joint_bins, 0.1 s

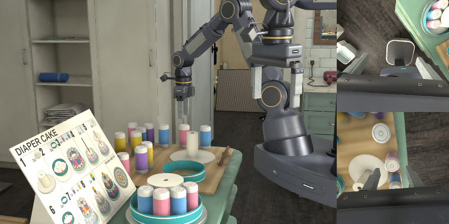R joints 60 13 -15 95 -2 53 -23, 175 -617 151, 1 0 -100, -77 -64 0, 59. L joints -23 13 -1 85 -18 90 24, 416 161 375, 0 0 -100, 0 -100 0, 110. Torso joints 576. Base. Camera 1102 884 576, -48 -85 -23, -87 50 -2

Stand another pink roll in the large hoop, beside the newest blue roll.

128 129 128 129 128 126 128 136 128 128 128 128 128 128 128 255 128 128 128 128
